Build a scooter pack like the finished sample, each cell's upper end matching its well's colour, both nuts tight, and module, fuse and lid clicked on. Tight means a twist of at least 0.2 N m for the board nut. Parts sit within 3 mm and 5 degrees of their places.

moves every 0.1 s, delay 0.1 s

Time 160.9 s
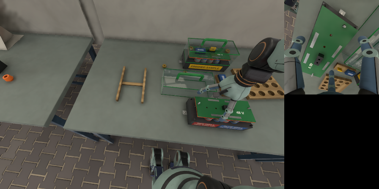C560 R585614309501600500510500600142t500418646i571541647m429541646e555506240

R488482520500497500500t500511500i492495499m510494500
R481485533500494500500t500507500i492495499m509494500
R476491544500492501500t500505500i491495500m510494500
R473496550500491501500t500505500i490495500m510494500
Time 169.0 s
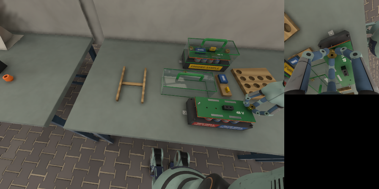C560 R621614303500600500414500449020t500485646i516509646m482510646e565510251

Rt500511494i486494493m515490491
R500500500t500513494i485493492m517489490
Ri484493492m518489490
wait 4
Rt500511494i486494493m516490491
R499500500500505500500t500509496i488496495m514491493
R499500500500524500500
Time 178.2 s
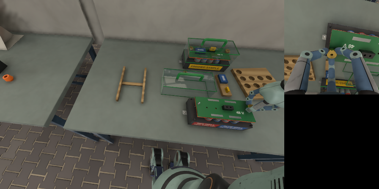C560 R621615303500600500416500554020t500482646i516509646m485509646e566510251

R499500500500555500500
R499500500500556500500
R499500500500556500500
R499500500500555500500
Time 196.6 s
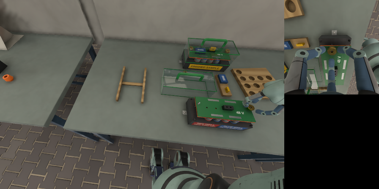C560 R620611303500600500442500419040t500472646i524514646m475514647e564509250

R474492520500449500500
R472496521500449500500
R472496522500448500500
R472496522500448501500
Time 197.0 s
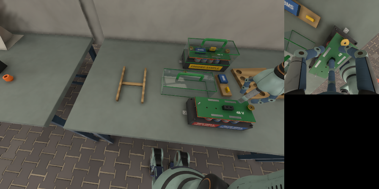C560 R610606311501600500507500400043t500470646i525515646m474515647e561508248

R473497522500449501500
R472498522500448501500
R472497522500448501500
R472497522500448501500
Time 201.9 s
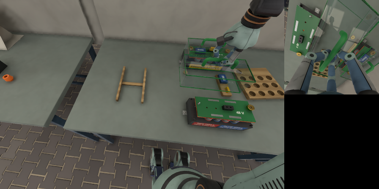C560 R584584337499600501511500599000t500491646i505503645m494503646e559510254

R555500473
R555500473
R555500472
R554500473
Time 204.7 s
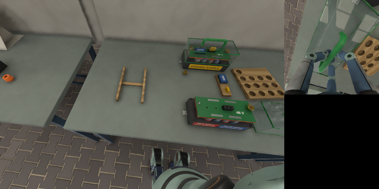C560 R671615294500600500510500599000t500492646i506503645m494503646e597524260

hold
R500502500
hold
hold
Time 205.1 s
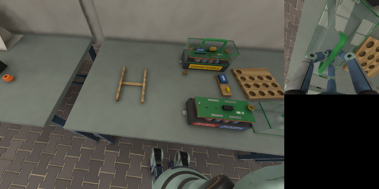C560 R671617294500600500510500599000t500492645i506502645m494503646e597524260

Rm514492490
Rt500503497i494497495m506497495
Rt500489500i509506499m491506499
Rt500479501i519512501m481512501
Rt500480502i519512502m481512502
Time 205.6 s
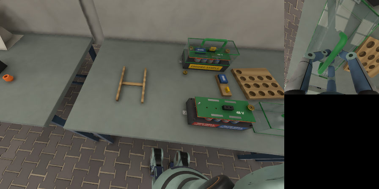C560 R671617294500600500510500599007t500486645i509505644m491505644e597524260

R500498500
R500489500
R500478500t500499500
R499465501500498500500
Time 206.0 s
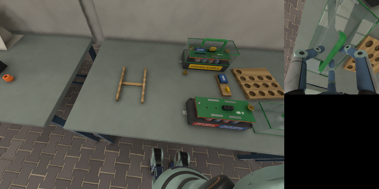C560 R671614294500600500510500599043t500470647i525515646m474515646e597524260

R495458504500495500500
R479468516499488499500
R463484529499481499500
R454494536500477499500
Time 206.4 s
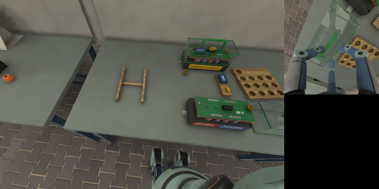C560 R665600299501600500497500600044t500470647i526515646m474515646e591520258

R452499537500477499500
R452500537500477499500
R452500537500477499500
R453500537501477499500
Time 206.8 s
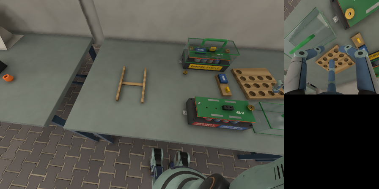C560 R644598315503600500463501593044t500470647i526515646m474515646e579516260

R453500537501477499500
R452500537501477499500
R453500537501477499500
R453500537501478500500
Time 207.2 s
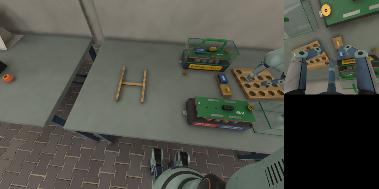C560 R623599331506600502433502574044t500470647i526515646m474515646e571514261

R453500536501478500500
R452500537501477499500
R452500537502477499500
R453501537502477500500
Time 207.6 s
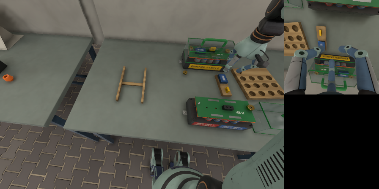C560 R602598347506600505412503547044t500470647i526515646m474515646e567515265

R453501537502477500500
R453500537502477500500
R453502536502477500500
R458510533502478500500
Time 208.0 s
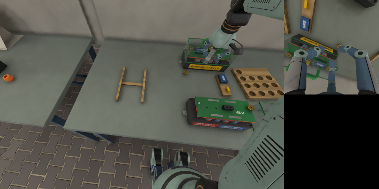C560 R581599363505599509401503514044t500470647i526515646m474515646e563519273

R466522528502479500500
R480539516501484501500
R494552505501490501500
R501555500
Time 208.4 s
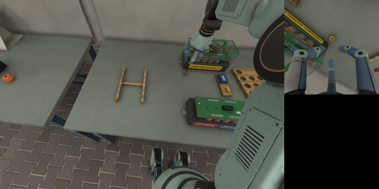C560 R568611373502599511401503487044t500470647i526515646m474515646e560525282

R501549499
R500537499
R501526499
R501513499
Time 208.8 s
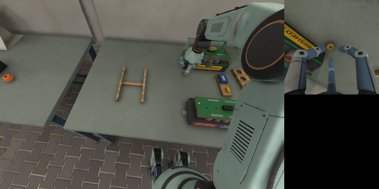C560 R569630373501599512401503485044t500470647i526515646m474515646e560530287

hold
R500500500
hold
R500501501t500505500i496498500m504498500
R502507503
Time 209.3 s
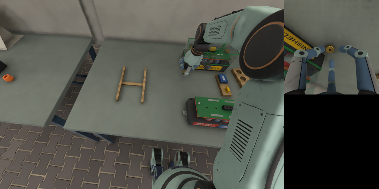C560 R569632372501599512401503485044t500470647i526515646m474515646e560531288

R504513505t500505500i496498500m504497500
R504514504t500505500i496498500m504497500
R501511501t500505500i496498500m504497500
R500506499t500505500i496497500m504498500
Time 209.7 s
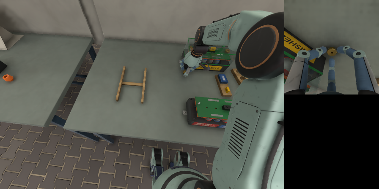C560 R570637374501599512401503485033t500476647i521513646m478512647e561533291

Rt500505500i496497500m504498500
Rt500505500i496497500m504498500
Rt500501500i496498500m501500500
Rt500505498i494496497m507496497
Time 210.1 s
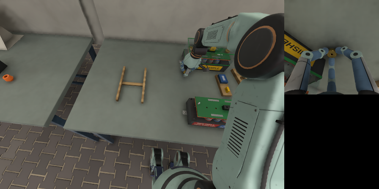C560 R570638374501599512401503485023t500482647i517510647m482510647e561534291

Rt500511494i487492492m514492492
hold
hold
Ri488493494m512492494
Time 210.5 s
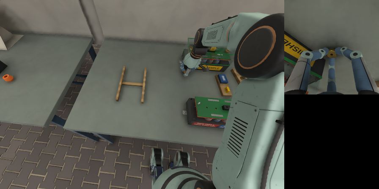C560 R570638374501599512401503485021t500483646i516509646m484510646e561534291

R500498500t500511495
R500489500i487493493m513492493
R500477500500499500500i487492493
R499464499500498500500m514491493
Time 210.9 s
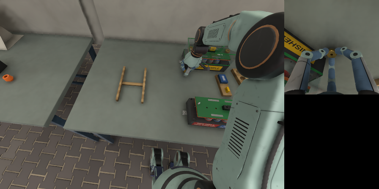C560 R570635374501599512401503485021t500483646i516510646m483510646e561533290

R499456495500496500500t500512495
R498460477500491500500t500513494i485491492m515490492
R497470457500487500500t500514493i483490490m517489490
R495478445500484500500
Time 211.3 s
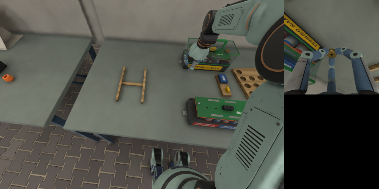C560 R569619367500599513403503475020t500483646i516509646m483510646e560525281

R495483441499484500500
R495485441499484500500
R495485440499483500500
R495485440499483500500
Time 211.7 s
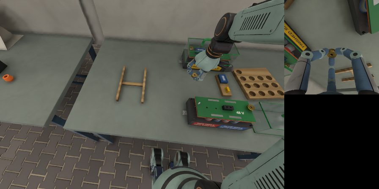C560 R567611342497599513412504453020t500483646i516510646m483510646e558512259

R494486442499484500500
R495487446499485500500
R496489452498487500500
R497495464498491500500
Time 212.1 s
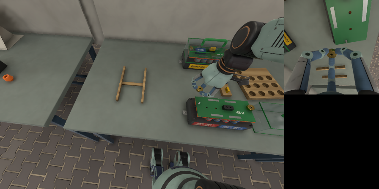C560 R565605318495599512425504434020t500483646i516510646m483510646e554506236

R498500476499494500500
R499502488
hold
hold
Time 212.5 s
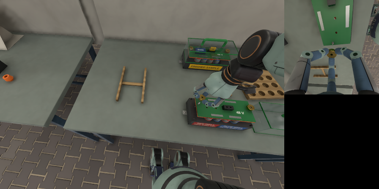C560 R564605308494599511431504428020t500483646i515510646m483510646e552505225

hold
R503507500
R506515499
R505517499t500514493i484489491
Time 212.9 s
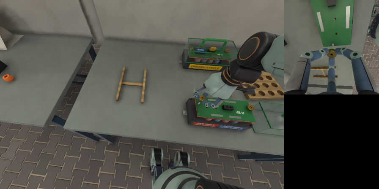C560 R565607309494599511431503428020t500483646i515510646m483510646e552505226

R503514499
R501508499
hold
R500500500
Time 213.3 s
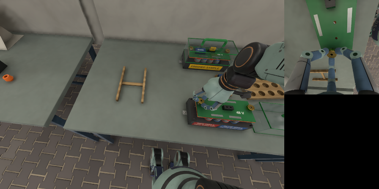C560 R566612308494599511430503428020t500483646i516509646m483510646e553505229

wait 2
R500502500
R500505500
R500506500
R500506500
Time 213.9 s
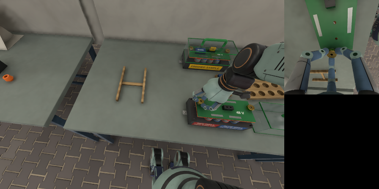C560 R566613308494599511430503428020t500483646i516509646m483510646e553505230

R500505500
R500503500
hold
R500500500
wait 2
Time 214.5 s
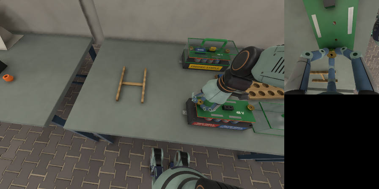C560 R566614308494599511430503428020t500483646i516509646m484510646e553505230

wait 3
R500500501t500507497i492494496m509494496
Rt500501500i499500500m501500500
Rt500498500i502501500m498501500
R500500500500499500500t500496500i503502500m497502500
R500500500498492499500t500492500i505503500m494503500
R500501501496486498500t500493500i506503500m494503500
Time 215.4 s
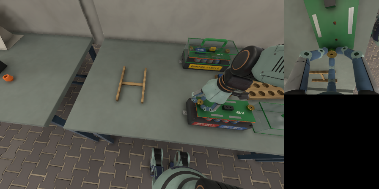C560 R566614308494599510432503427027t500479646i519511646m481511646e553505231

R500501502496483497500i504502500m497501500
R500501501496482497500
R499501500496483496500
R499501500496484496500
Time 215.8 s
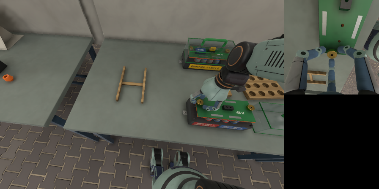C560 R567614308497600503453501412037t500474646i523514646m477513646e554505234

R500500501498490498500
hold
hold
R500500499500500500500
Rt500505500i497498500m504498500
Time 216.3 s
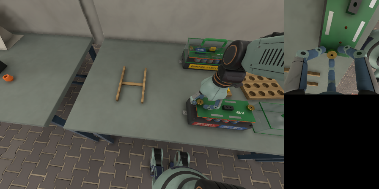C560 R566614308500600500464500407037t500474646i523514646m477513646e555506236

hold
R500500500500501500500t500505500i497498500m504498500
Rt500505500i497498500m504498500
R500500500500501500500t500504500i497498500m504498500
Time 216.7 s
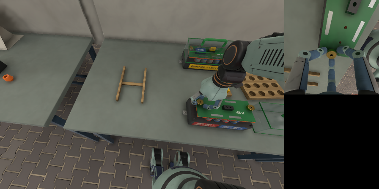C560 R566614308500600500464500407029t500478646i521512646m480511646e555506236

R500500500500502500500t500502500i497498500m504498500
Rt500499500i497498501m499500500
R500501500500501500500i497498501
R500501500500505500500i496498500
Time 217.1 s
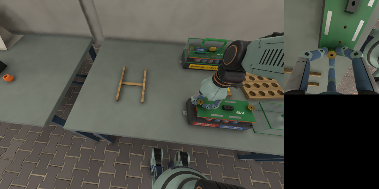C560 R566614308500600500462500408024t500480647i517510646m482511647e555506236

R500500500500524500500i495497500
R500500500500544500500t500505498i494497497m506497498
R500500500500553500500t500508496i490495494m511494495
R499500501500556500500t500511496i485494492m515491493
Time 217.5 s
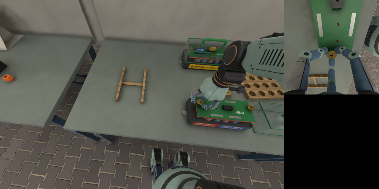C560 R566615308499600500433500426023t500481646i516507648m481511647e554506236

R499500501500556499500t500510496i483493491m515490492
R500500501500555499500t500511495i481493490m516489491
R500499501500556500500t500512494i479493488m517488490
R500499502501556500500
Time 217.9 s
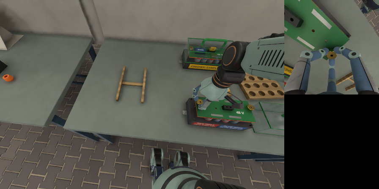C560 R566615308500600500400500500020t500483646i516506646m484511646e555506236

R501500502501555500500
R501499502500556500500
R501499502500556500500
R501499502500556500500
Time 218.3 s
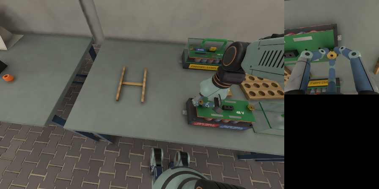C560 R566615308500600500434500575019t500483645i516505646m484511646e555506236

R501499502501556499500i479494489
R502500502501555499500
R502499501500555500500
R502499501500556500500
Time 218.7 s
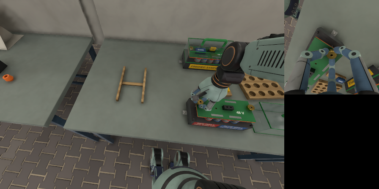C560 R566615308500600500510500599019t500483645i516505646m484510646e555506236

R502500501500556500500i478495489
R502499500501556500500
R502499500501556499500
R502500500500555499500
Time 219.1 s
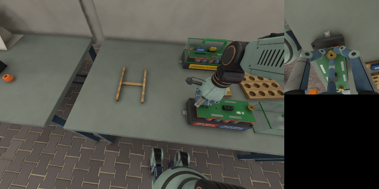C560 R566615308500600500581500558019t500483646i516505646m484510646e555506236

R502499500500555500500
R502499499500556500500
R501500499500556500500
R501500499500555499500
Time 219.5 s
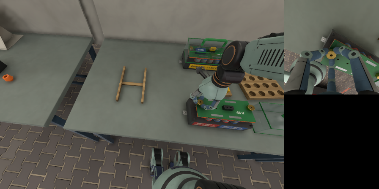C560 R566615309500600500598500479019t500482646i515505646m483509646e555506236

R501499499500555499500
R500499499500555500500t500513494i480496490
R500500499500555500500
R500500499500552500500
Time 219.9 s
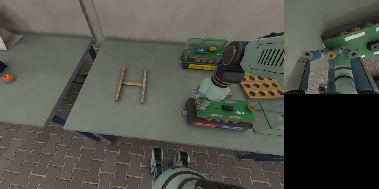C560 R566615308500600500550500413019t500483646i515506646m483510646e555506236

R500499499500532500500
R499499499500512500500
hold
hold
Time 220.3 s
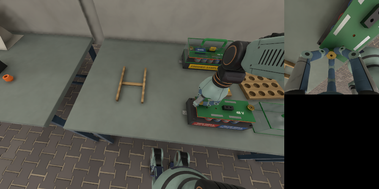C560 R566615308499600500502500400019t500483646i515506646m483510646e555506236

R500500500500500500500m519489489
hold
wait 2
R499499500500499500500t500511495i484494491m516491491
R499499500500494500500t500505498i493498497m507496497
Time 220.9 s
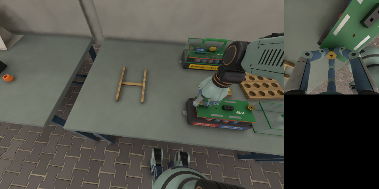C560 R567615308499600500501500400019t500483645i515506646m483510646e555506236

R499499499500475500500t500499500i501500500m499500500
R499499499500455500500t500497500i502501500m498501500
R499500499500446500500t500496500i503502500m496503500
R500500500500444500500t500493500i507506500m495504500
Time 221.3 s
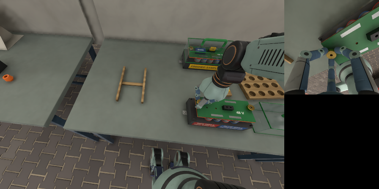C560 R566615308500600500546500411024t500480646i517507647m481510646e555506236

R500500500500444500500t500493500m497502500
R500500500500444500500t500496500i504504500
R500500500500444500500
R500500500500444500500
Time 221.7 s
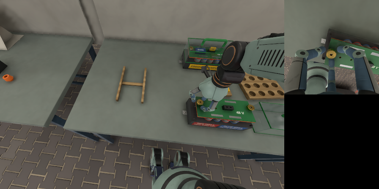C560 R566615308500600500597500475037t500473646i523513647m477513646e555506236

R500500500500444500500
R500500500500444500500
R500500500499444500500
R500500500499444500500
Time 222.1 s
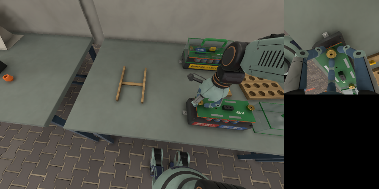C560 R566615308501600500583499556037t500473646i523513647m477513646e555506236

R500500500500445501500
R500500500500444501500
R500500500500444500500
R500500501500444500500
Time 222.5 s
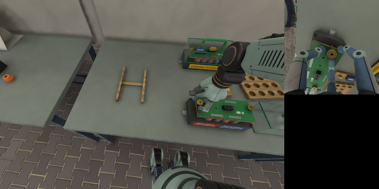C560 R566615308500600501514499599037t500473646i523513647m477513646e554506236

R500500500500444500500
R500500500500445500500
R500500500500444500500
R500500500500444500500
